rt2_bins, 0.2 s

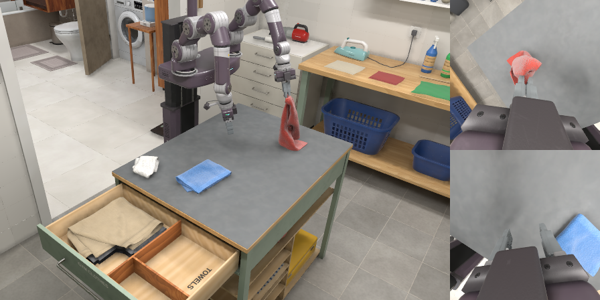R 374 -216 999, 5 23 -97, 71 -69 -12, 59. L 507 70 1116, 31 -7 -95, -65 -74 -16, 5. Base. Camera 1362 -1584 1911, -51 69 -52, 79 61 4

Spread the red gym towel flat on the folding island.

0 127 133 130 143 125 143 94 119 125 148 132 125 109 255 128 128 128
